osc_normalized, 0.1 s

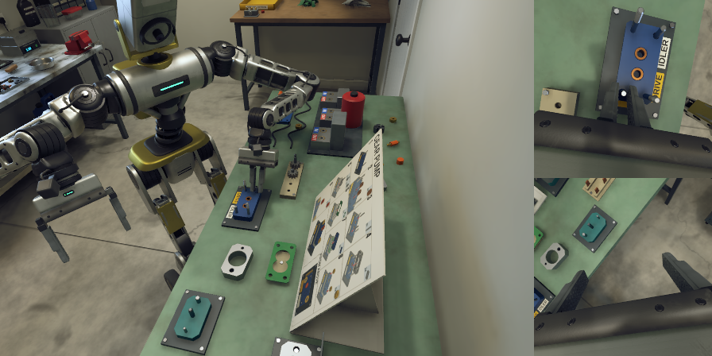R 438 -371 1064, 47 -2 -88, -6 -100 0, 110. L 390 66 893, 24 -37 -90, -83 -55 0, 14. Base. Camera 998 -364 1558, -60 47 -65, 65 76 -6

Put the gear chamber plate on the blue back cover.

[0.000, 0.000, 0.000, 0.000, 0.000, 0.000, -1.00, 0.000, 0.000, 0.074, 0.000, 0.000, 0.000, 0.75, 0.000, 0.000, 0.000]
